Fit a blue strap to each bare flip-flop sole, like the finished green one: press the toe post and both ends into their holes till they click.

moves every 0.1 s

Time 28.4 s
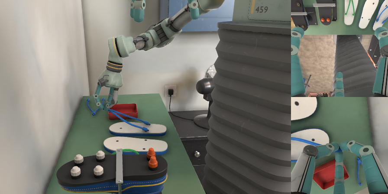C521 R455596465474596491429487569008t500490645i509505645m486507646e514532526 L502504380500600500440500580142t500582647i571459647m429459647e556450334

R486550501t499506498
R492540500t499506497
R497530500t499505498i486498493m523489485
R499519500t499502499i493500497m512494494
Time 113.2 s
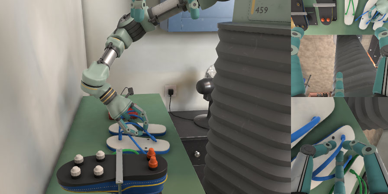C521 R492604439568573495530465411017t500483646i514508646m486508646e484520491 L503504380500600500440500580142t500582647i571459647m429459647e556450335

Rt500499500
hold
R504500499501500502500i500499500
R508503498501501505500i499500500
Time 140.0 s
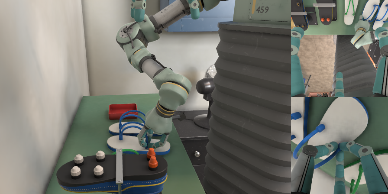C521 R498610426468591527496527404006t500488645i508504645m490507645e485529465 L503504380500600500440500580142t500582647i571459647m429459647e556450335

R501507503m532480472
R501509503
R501510503
R501511504
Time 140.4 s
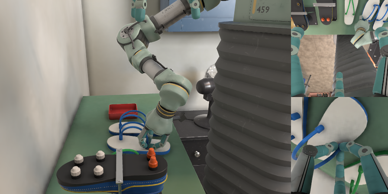C521 R499611425467591527496527404006t500488645i507504645m490507645e486529465 L503504380500600500440500580142t500582647i571459647m429459647e556450335

R501512504
hold
R500511505
hold
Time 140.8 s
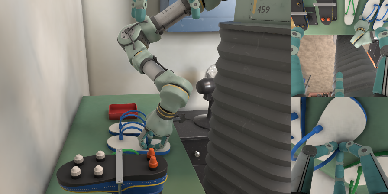C521 R499611425467590527496527404006t500487645i507503644m490506645e486530465 L503504380500600500440500580142t500582647i571459647m429459647e556450335

hold
hold
R501502502t500525485i473486477m530483476
R501497499t500513493i486493490m517490489
R501495498t500499499i503503500m500499499
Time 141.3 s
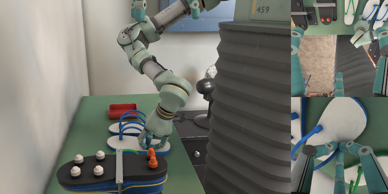C521 R498611425468591527496528404007t500487646i508503645m490507645e486530464 L503504380500600500440500580142t500582647i571459647m429459647e556450335

R502493498t500494501i509506502m494503501
R506490496t500494501i510507502m493503501
R511486494t500495501m493503501
R518479490t500498501i503502501m497501501
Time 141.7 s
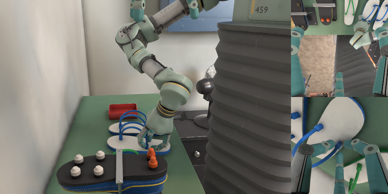C521 R500609424468591527496528404024t500480647i517510647m483510646e485529463 L502504380500600500440500580142t500582647i571459647m429459647e556450335

R522471489t500496500i504502500m496502500
R518457493503502499500t500488500i510506500m490506500
R511444502506503497500t500488500i511506500m489506500
R504434517511506495500t500491500e477447489
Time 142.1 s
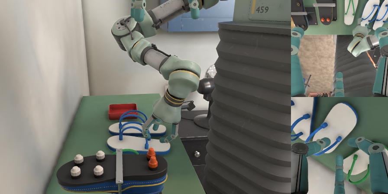C521 R505596422470590530495530405045t500469647i526515647m474515646e483522457 L503504380500600500440500580142t500582647i571459647m429459647e556450335

R500430531514509492500e476439501
R498439543516510491500i502501500e481447512
R497451548516510491500e484454522
R498467546514509492500e490470526
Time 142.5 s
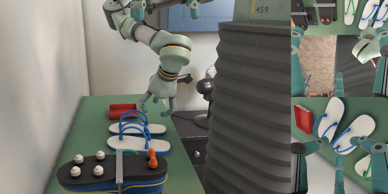C521 R504579435481587546489545411050t500467647i529516647m471516647e476506459 L503504380500600500440500580142t500582647i571459647m429459647e556450335

R499478539511507494500
R500487526
R500493514504502498500
hold
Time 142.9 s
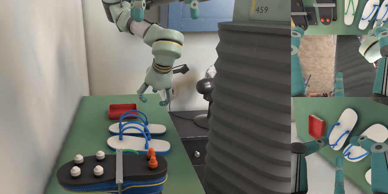C521 R503575443487584553487552415050t500467647i529516647m471516647e474500465 L502504380500600500440500580142t500582647i571459647m429459647e556450335

R501498501
hold
hold
hold
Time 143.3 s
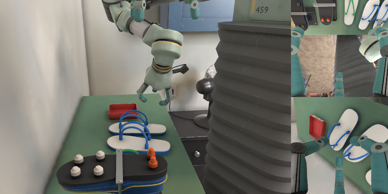C521 R503575443487583554487552416050t500467647i529516647m471516647e474500465 L503504380500600500440500580142t500582647i571459647m429459647e556450335

hold
hold
hold
hold
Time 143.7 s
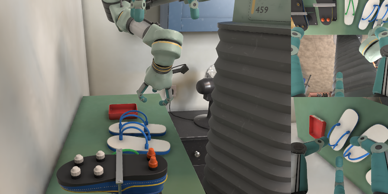C521 R503575443487583554487552416050t500467647i529516647m471516647e474500465 L503504380500600500440500580142t500582647i571459647m429459647e556450335

done
